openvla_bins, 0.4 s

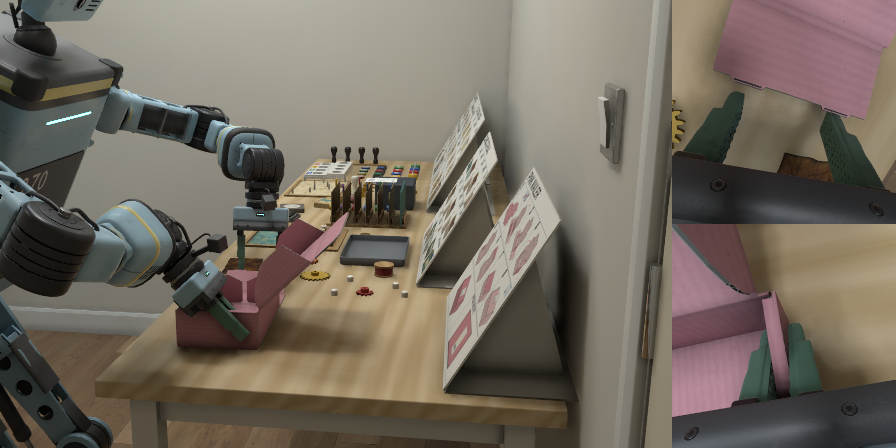R -155 174 1365, 68 73 10, -11 23 -97, 9. L -157 87 1712, -4 100 3, -100 -3 -2, 64. Base. Camera 533, 0 -97 -24

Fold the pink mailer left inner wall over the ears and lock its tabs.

128 128 128 128 128 128 0 122 121 113 79 31 150 152 128 128 128
